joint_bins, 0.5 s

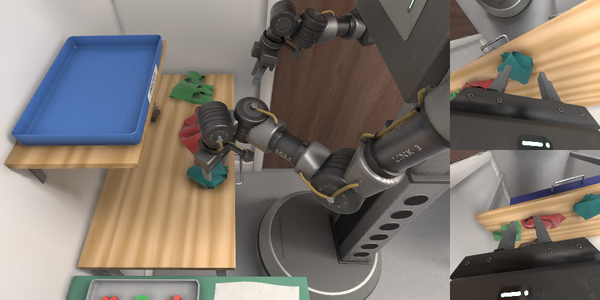R joints -19 17 -19 132 31 -93 -5, 325 -270 936, 31 0 -95, 0 100 0, 36. L joints 13 -6 -38 88 53 -99 -52, 445 52 879, 5 -12 -99, 62 78 -6, 56. Torso joints 930. Base. Camera 392 516 1557, 3 -61 -79, -100 -2 -2

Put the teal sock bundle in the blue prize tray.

128 128 128 128 128 127 129 83 131 124 168 111 4 155 212 130 127 128 128 128
